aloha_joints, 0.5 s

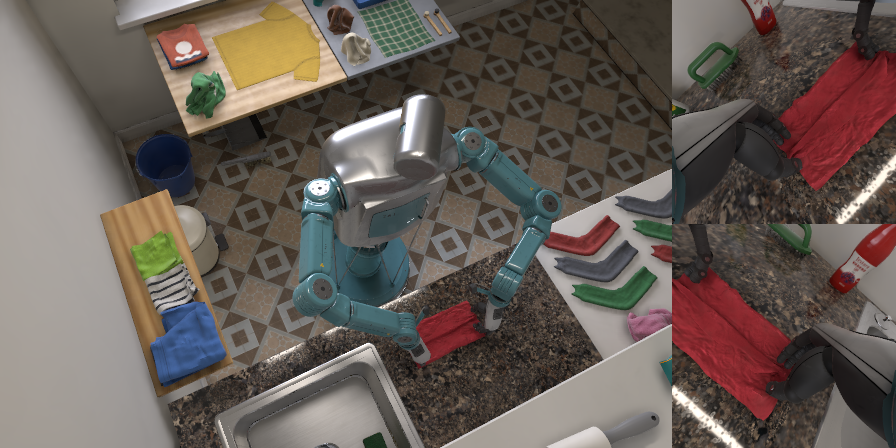R joints 110 30 -123 96 86 -44 63, 515 -113 938, -32 13 -94, 94 16 -29, 34, tips 15 23 124, 21 72 126, 4 73 125. L joints 77 35 -76 97 64 -74 55, 513 107 938, -31 -13 -94, -94 17 29, 34, tips 15 -22 124, 21 -71 125, 4 -71 125. Torso joints 322. Base. Camera 661 -498 2539, -36 18 -92, 40 92 3
[1.343, 0.607, -1.334, 1.685, 1.119, -1.290, 0.959, 0.35, 0.015, -0.022, 0.124, 0.021, -0.071, 0.125, 0.004, -0.071, 0.125, 1.926, 0.530, -2.154, 1.677, 1.505, -0.772, 1.102, 0.36, 0.015, 0.023, 0.124, 0.021, 0.072, 0.126, 0.004, 0.073, 0.125, 0.322, 0.000, 0.000, 0.000]

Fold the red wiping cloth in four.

[1.337, 0.630, -1.336, 1.745, 1.079, -1.287, 0.998, 0.35, 0.015, -0.023, 0.124, 0.021, -0.070, 0.125, 0.004, -0.071, 0.125, 1.945, 0.553, -2.166, 1.744, 1.421, -0.756, 1.188, 0.35, 0.015, 0.023, 0.125, 0.021, 0.071, 0.126, 0.004, 0.071, 0.125, 0.322, 0.000, 0.000, 0.000]
